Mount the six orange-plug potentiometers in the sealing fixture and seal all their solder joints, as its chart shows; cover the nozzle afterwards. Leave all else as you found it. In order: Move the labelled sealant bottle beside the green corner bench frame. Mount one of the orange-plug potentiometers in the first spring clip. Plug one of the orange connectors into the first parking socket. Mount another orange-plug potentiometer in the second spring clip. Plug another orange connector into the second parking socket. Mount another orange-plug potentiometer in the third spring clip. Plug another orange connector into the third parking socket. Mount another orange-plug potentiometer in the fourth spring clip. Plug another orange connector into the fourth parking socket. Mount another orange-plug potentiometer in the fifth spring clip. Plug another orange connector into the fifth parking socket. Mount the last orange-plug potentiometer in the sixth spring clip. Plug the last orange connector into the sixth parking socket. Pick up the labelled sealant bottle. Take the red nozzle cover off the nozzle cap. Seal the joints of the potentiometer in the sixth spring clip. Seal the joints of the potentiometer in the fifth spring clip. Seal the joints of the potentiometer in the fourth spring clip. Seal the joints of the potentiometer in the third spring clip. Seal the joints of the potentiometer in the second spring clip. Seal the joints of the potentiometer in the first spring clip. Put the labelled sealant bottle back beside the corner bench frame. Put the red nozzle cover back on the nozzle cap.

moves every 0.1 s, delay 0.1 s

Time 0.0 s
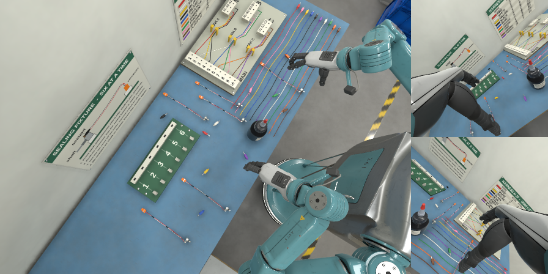C578 R584699346500600500415500552096t515488623i521606624m504606625e647692375 L547692261500600500585500448096t515512623i521394624m504394625e536679193

hold
L500504502502500499500e500502494
L500510504506500497500e503501485
L499519507510499494500e505505476
L499526510514499491500e507516471
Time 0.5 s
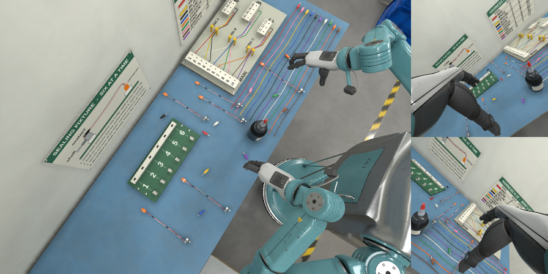C578 R584699346500600500415500552096t515488623i521606624m504606625e647692375 L547695263503600505585500448096t515512623i521394624m504394625e537679190

L499530512516500490500
L499532512517500490500
L499532513518499490500
L499532513518499490500
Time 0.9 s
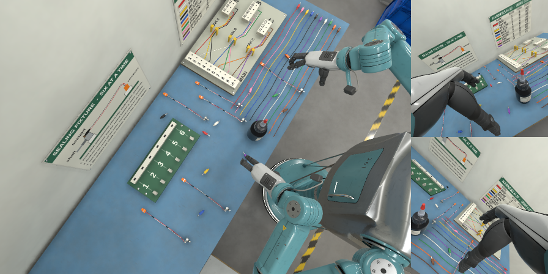C578 R584699346500600500415500552096t515488623i521606624m504606625e647692375 L547709270518593531586500449096t515512623i521394624m504394625e542691175

L499532513518499490500
L498533513518499490500
L498534513518499490500
L499534513517499490500
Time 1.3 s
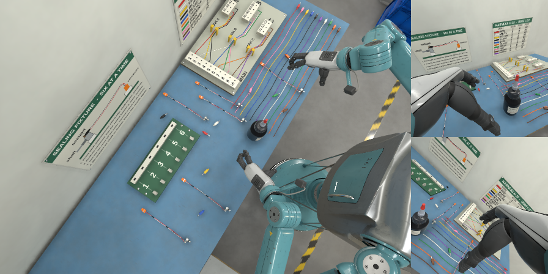C578 R584699346500600500415500552096t515488623i521606624m504606625e647692375 L547722276530579553587501450096t515512623i521394624m504394625e549700166

L499534513517499490500
L499534514518499490500
L499534514518499490500
L500533514517499490500
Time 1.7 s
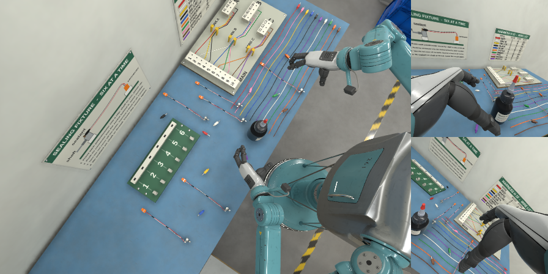C578 R584699346500600500415500552096t515488623i521606624m504606625e647692375 L547735282539558571587501451096t515512623i521394624m504394625e556711164

L500534514517499490500
L500534514517499490500
L500534514517499490500
L499534514517499490500
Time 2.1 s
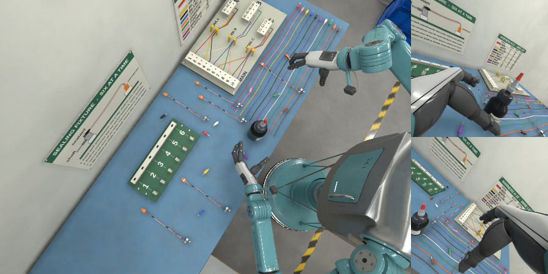C578 R584699346500600500415500552096t515488623i521606624m504606625e647692375 L547749289545533583588501452096t515512623i521394624m504394625e562723168

L500532514516499491500
L500528513514499492500e508521524
L500521510511499493500e508517520
L501514506507499495500
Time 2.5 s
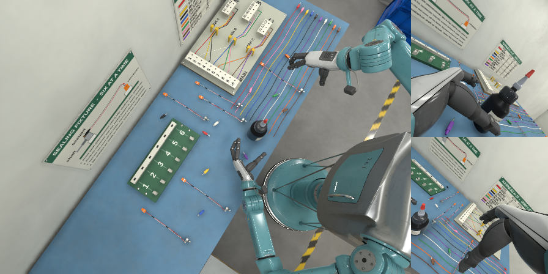C578 R584699346500600500415500552096t515488623i521606624m504606625e647692375 L547760294547510588588500453096t515512623i521394624m504394625e565731177

L500507503504499498500
L500503501
L500500501500500500500
L500500500
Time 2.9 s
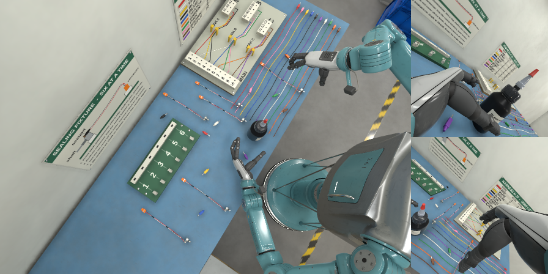C578 R584699346500600500415500552096t515488623i521606624m504606625e647692375 L547761295547506588588500453096t515512623i521394624m504394625e566733179

hold
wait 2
L504503509
L509507518
L516510529
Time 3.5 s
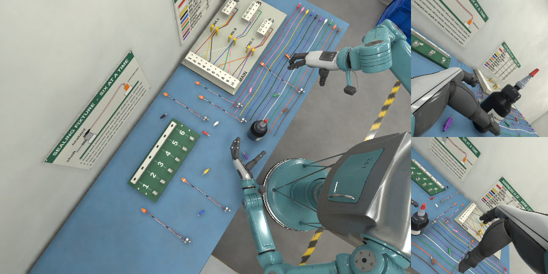C578 R584699346500600500415500552096t515488623i521606624m504606625e648692375 L548762297547506588588500453096t515512623i521394624m504394625e567734182

L519512535
L519511534
L516507529
L513505523
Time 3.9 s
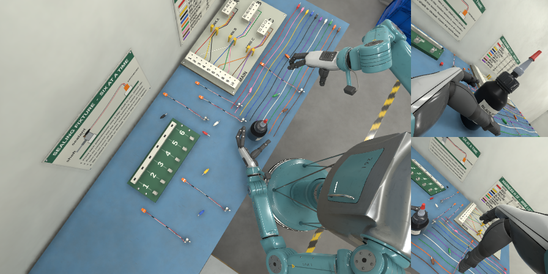C578 R584699346500600500415500552096t515488623i521606624m504606625e647692375 L555767311547506588588500453096t515512623i521394624m504394625e571741194

L511504519
L508502514
L505501509
hold
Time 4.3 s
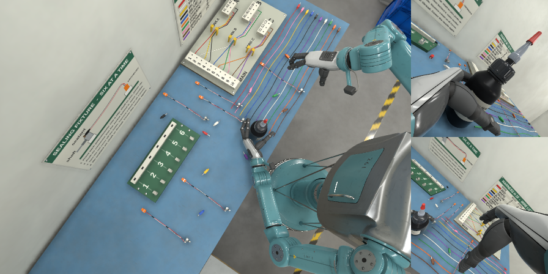C578 R584699346500600500415500552096t515488623i521606624m504606625e647692375 L559768318547506588588500453096t515512623i521394624m504394625e574743200

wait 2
Lt500498501m500502500
Lt500496501m500505500
Lm500505500
Lt500494501m500505500
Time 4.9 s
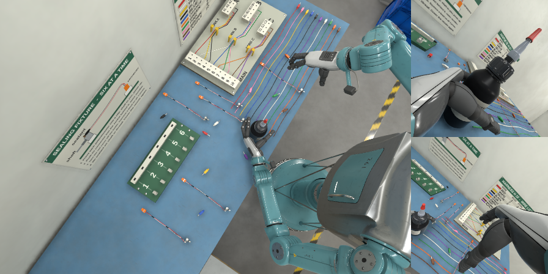C578 R584699346500600500415500552096t515488623i521606624m504606625e647692375 L559768319547506588588500453096t515509624i521394624m504397625e574743200

Lt500494500m500505500
Lt500495500m500505500
Lt499496500m500505500
Lt499495500m500505500
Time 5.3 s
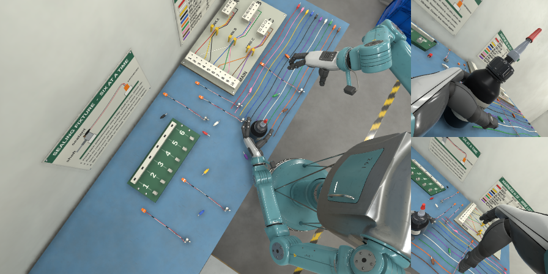C578 R584699346500600500415500552096t515488623i521606624m504606625e648692375 L559768319547506588588500453089t516502624i521394624m504403625e574743200

Lt500495500m500505500
Lt500496500m500505500
Lt500495500m500505500
Lt500495500m500505500
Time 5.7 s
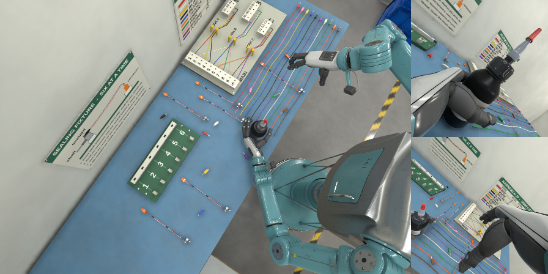C578 R584699346500600500415500552096t515488623i521606624m504606625e648692375 L559768319547506588588500453081t515497624i521394624m504410625e574743200

Lt500495500m500505500
Lt500496500m500505500
Lt500496500m500505500
Lt500496500m500505500
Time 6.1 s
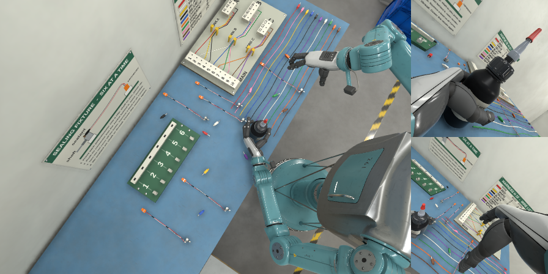C578 R584699346500600500415500552096t515488623i521606624m504606625e648692375 L559768319547506588588500453073t515492624i521394624m504415625e574743200

Lm500505500
Lt500497500m500505500
Lt500497500m500505500
Lt500497500m500505500
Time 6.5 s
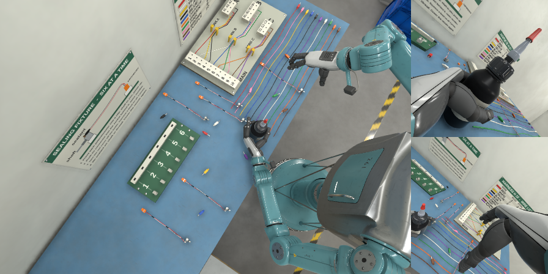C578 R584699346500600500415500552096t515488623i521606624m504606625e648692375 L559768319547506588588500453065t515488624i521394624m504422625e574743200

Lt500497500m499500500
Lm500499500
L500500500t500498500
Lt500498500
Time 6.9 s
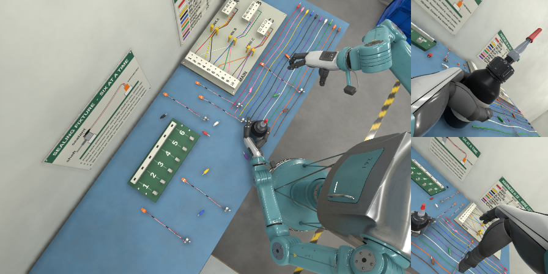C578 R584699346500600500415500552096t515488623i521606624m504606625e648692375 L559768319547506588588500453061t515484624i521394624m504422626e574743200

Lt500498500
Lt500496499i500505501m500503499
Lt501489499i500510503m500505499
Lt501482497i500512503m500507498
Lt501485497m500507498
Lt501483497i499509502m500509498
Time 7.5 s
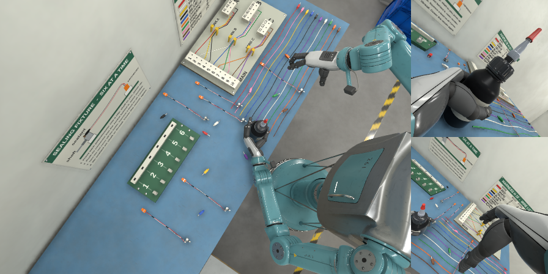C578 R584699346500600500415500552096t515488623i521606624m504606625e648692375 L560768319547506588588500453053t515480624i521402626m504424625e574743200

Lm500509498
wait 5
L500486500
L500471500
L500461500
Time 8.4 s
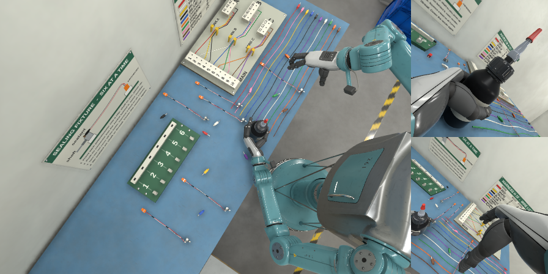C578 R584699346500600500415500552096t515488623i521606624m504606625e648692375 L559767319547507588588500453051t514480624i520402627m504425625e574743199

L500465500
L500477500
L500491500
hold
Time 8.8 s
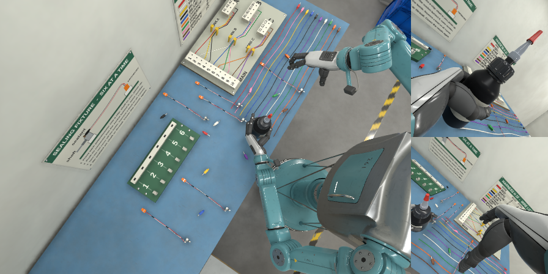C578 R584699346500600500415500552096t515488623i521606624m504606625e648692375 L559753319547506588588500453051t514480624i520402627m504426625e574743196

L500499500
Li501506501
B502502500
B508510502
B515520504
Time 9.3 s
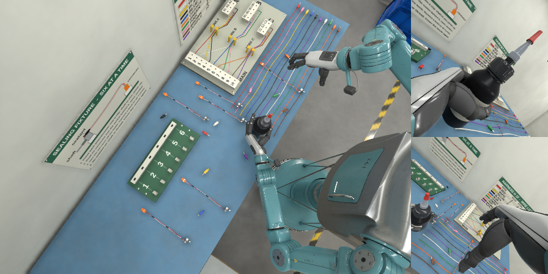C578 R584698346500600500415500552096t515488623i521606624m504606625e645692374 L559753319547506588588500453050t514479624i521404627m504425625e572743195

B523530506
B530538508
B535544510
B537548510
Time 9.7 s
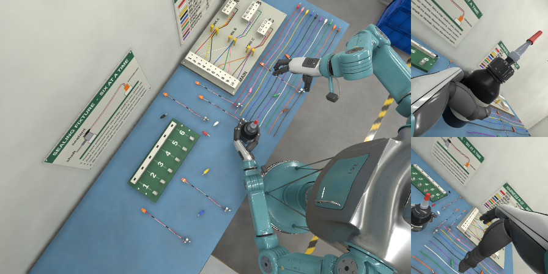C578 R565699338500600500414500550096t515488623i521606624m504606625e624692367 L541753310545506589589500455050t514479624i521404627m504425625e555743186

B538550510
B537548510
Lt504485497i499503501 B535544509
B530539508
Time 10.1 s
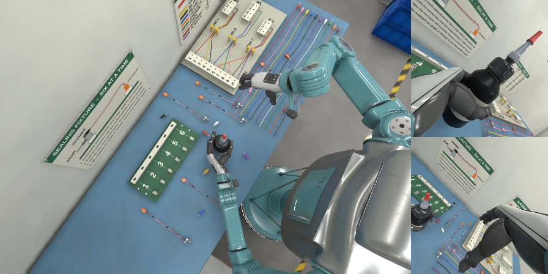C578 R536699325500600500412500548096t515488623i521606624m504606625e595692357 L513753297542506591591500458050t514479624i521404627m504425625e532743173

B524531507
B517522505
B509511502
hold
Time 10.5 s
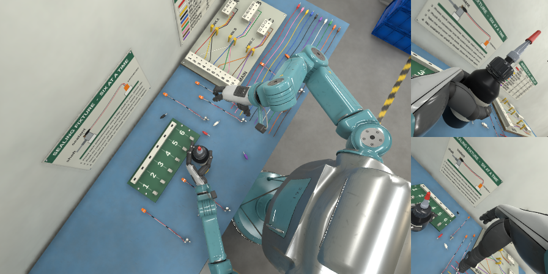C578 R521699317500600500411500546096t515488623i521606624m504606625e582692351 L498753289540506591591500460051t515479623i520401626m504426625e522743167

hold
Lt502485498i500507502m500506499
hold
hold
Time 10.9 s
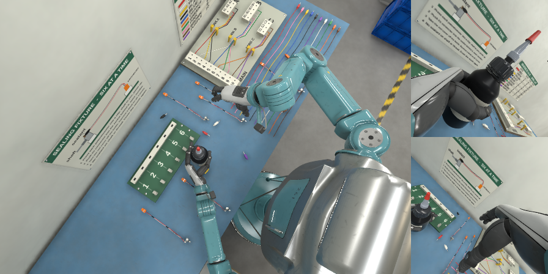C578 R521699318500600500411500546096t515488623i521606624m504606625e582692351 L498753289540506591591500460052t515480624i520400626m504426625e521743167

hold
hold
L493499492500497500500
L484500482500494500500
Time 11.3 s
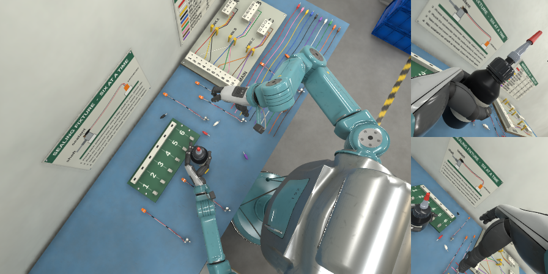C578 R521699318500600500411500546096t515488623i521606624m504606625e582692351 L498753289540506591592500460053t514481624i520400626m504426626e521743167

L474500471499490500500
L467499465500487501500
L464499461500485501500
L463499461500485500500
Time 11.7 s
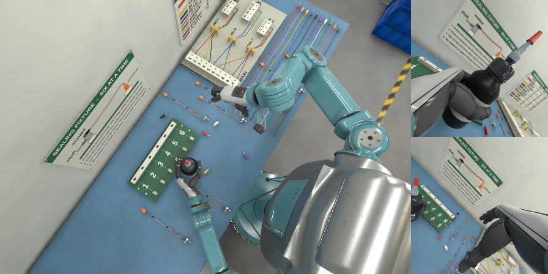C578 R520699317500600500411500546096t515488623i521606624m504606625e582692351 L484753274523506597597500477053t514481624i520400626m504426626e529745158

L463500461500485500500
L463500461500485500500
L464500461500485500500
L464499461500486500500
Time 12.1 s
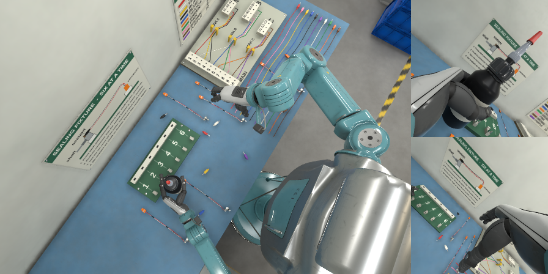C578 R520699317500600500411500546096t515488623i521606624m504606625e582692351 L470753259504506600600500496053t514481624i520400626m504426626e535746154

L464499462500485500500
L463499462500485500500
L463500462500485500500
L462500463500485500500
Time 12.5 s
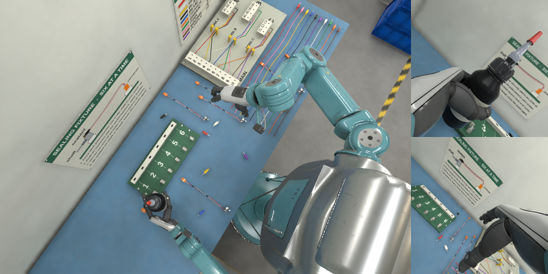C578 R520699318500600500411500546096t515488623i521606624m504606625e582692351 L452753241481506598598500519053t514481624i520400626m504426626e540747153

L461500466500485500500
L458500468500486500500i500507501
L456499470499486500500
L455499472499486500500
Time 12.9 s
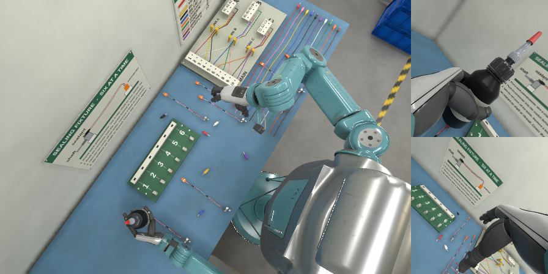C578 R520699318500600500411500546096t515488623i521606624m504606625e582692351 L436753228464505593593500536051t515479624i520402626m504426626e539748157

L456499473500486500500
L456499473500486500500t502487498m501508498
L456499473499486500500
L455500473499486500500
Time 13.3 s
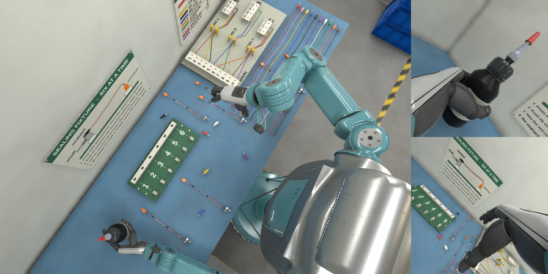C578 R520699317500600500411500546096t515488623i521606624m504606625e582692351 L417753215447506584584500553049t515478624i520403626m504425626e532747165

L457506474500486500500
L461514477500488500500
L475528487500492499500
L489536495
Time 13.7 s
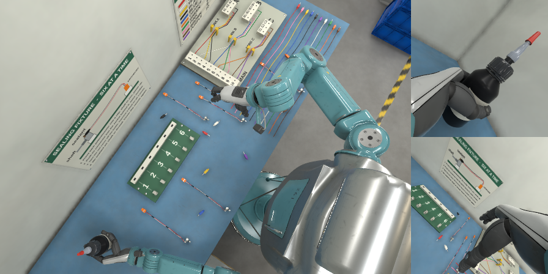C578 R520699317500600500411500546096t515488623i521606624m504606625e582692351 L399760204432505573573500568049t515478624i520403626m504425626e517741173

L499530499
L500514499
L500505500499500500500
L500502501
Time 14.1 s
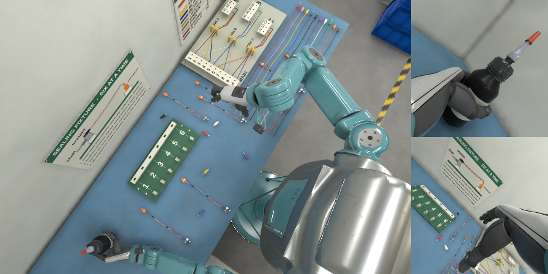C578 R521699317500600500411500546096t515488623i521606624m504606625e582692351 L399768203431505573573500569049t515478624i520403626m504425626e513738174

L500502501
hold
L500502500
hold
hold
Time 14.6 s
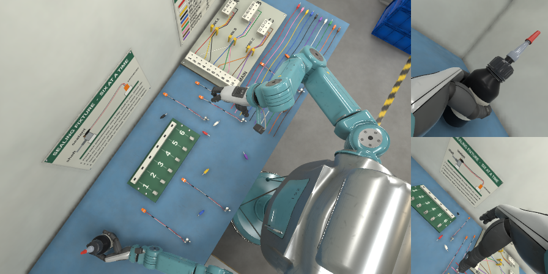C578 R521699317500600500411500546096t515488623i521606624m504606625e582692351 L399768203431505573573501569049t516478624i521403626m505425626e513738175

Lt500494499i500502501m500504499
L500501501t499500500i499500500m500501500
Lt500501500i500500501m500499500
Lt500501500i500499500m500498500
Lt500501500i500499500m500498500
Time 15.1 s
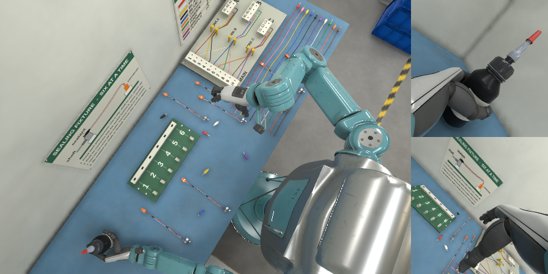C578 R521699317500600500411500546096t515488623i521606624m504606625e582692351 L399768203431506573573500569055t516481624i521400626m505424626e513738175

Lt500501500i500499500m500497500
Lt500513500i500497499m500488499
L500500500t500524500i500497499m500480499
L503500497t500528498i500497499m500478499
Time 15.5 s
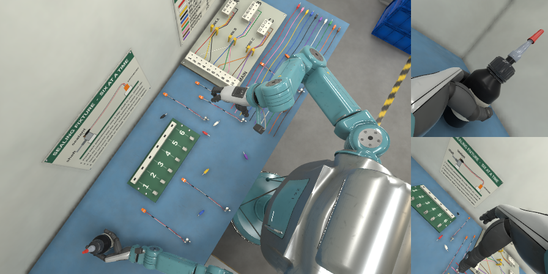C578 R521699317500600500411500546096t515488623i521606624m504606625e582692351 L399768203432506573573500569069t516490624i521396625m505415626e513738174

L508500491m500482500
L517498482t500508499i500497499
L524496473i500499500
L529487468i500501500
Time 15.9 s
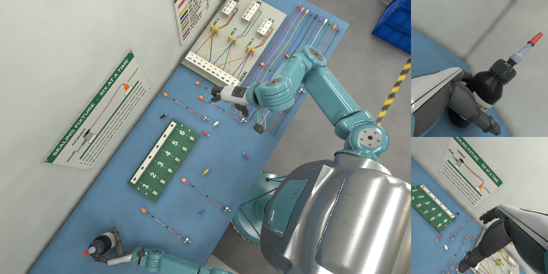C578 R520699318500600500411500546096t515488623i521606624m504606625e582692351 L404768198432506573573500569096t516513623i521393624m505394626e522743168

L529477468
L526466471
L522459477
L515457484
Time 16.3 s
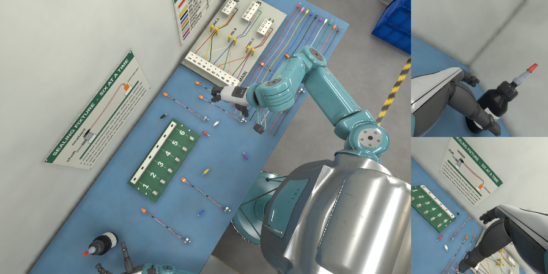C578 R521699317500600500411500546096t515488623i521606624m504606625e582692351 L415757186431506573573500569096t516512623i521394624m505394626e538748158

L509461491e511501493
L505471495e505500495
L503481497e502500497
L501491499e500500499
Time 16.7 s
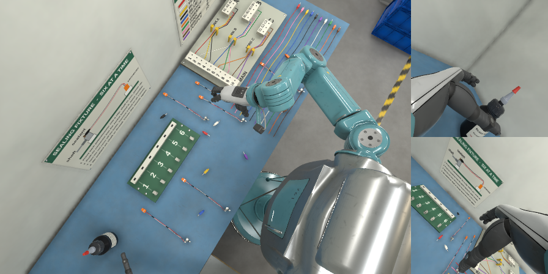C578 R521699318500600500411500546096t515488623i521606624m504606625e582692351 L419744182432506573573500569096t516512623i521394624m505393626e541748156

L500497500e500499499
Le500499499
hold
hold
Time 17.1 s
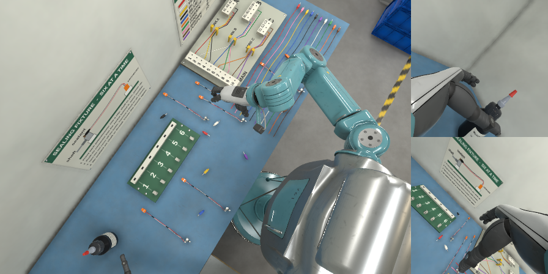C578 R520699317500600500411500546096t515488623i521606624m504606625e582692351 L419741182432506573573500569096t516512623i521394624m505393626e541748156

hold
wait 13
Li499500500m499511500
Li497500500m499533492
Li495500500m501553471
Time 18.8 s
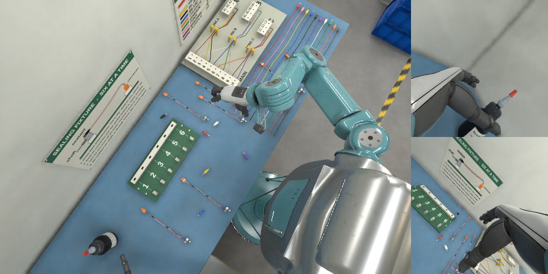C578 R520699317500600500411500546096t515488623i521606624m504606625e582692351 L419741182432506573573500569096t516512623i520394624m504409624e541748156

Li495500500m502547457
Li498501500m499526459
Li498498499m500510481
Li499499500m501502493
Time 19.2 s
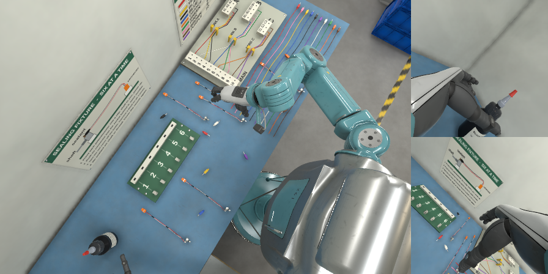C578 R520699317500600500411500546096t515488623i521606624m504606625e582692351 L419741182432506573573500569072t516512623i517395624m505456578e541748156

Lm501500496
Li499500500
Rm500497500 Lm500500498
Ri498500500m500480498
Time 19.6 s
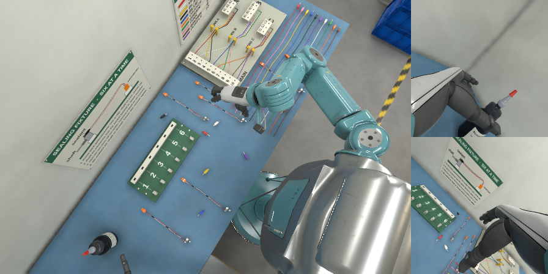C578 R520699317500600500411500546096t515488623i521606624m504606625e582692351 L419741182432506573573500569072t516512623i516395624m506456574e541748156

Ri496500500m500453483
Ri495500500m502445459
Rm502463455
Ri498500500m502486469
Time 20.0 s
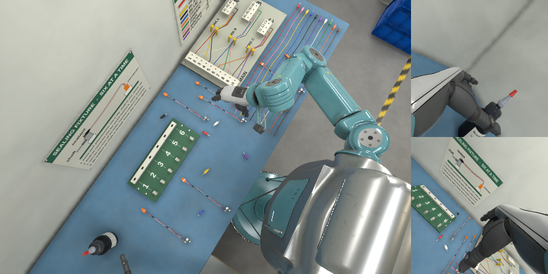C578 R520699317500600500411500546072t515488623i516605624m506546587e582692351 L419741182432506573573500569072t516512623i516394624m506456574e541748156

hold
Rm500499496
hold
Rm500500499 B497499507
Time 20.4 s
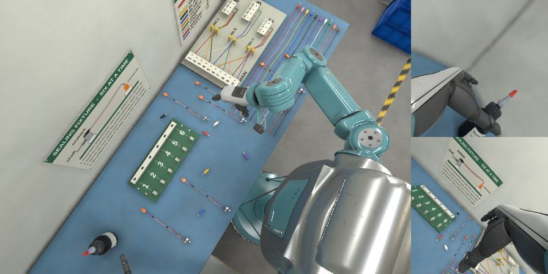C578 R520699317500600500411500546071t515488623i516605624m506543575e582692351 L419741182432506573573500569072t516512623i516394624m506456574e541748156

B492497522
B487495540
B483493552
B482492555
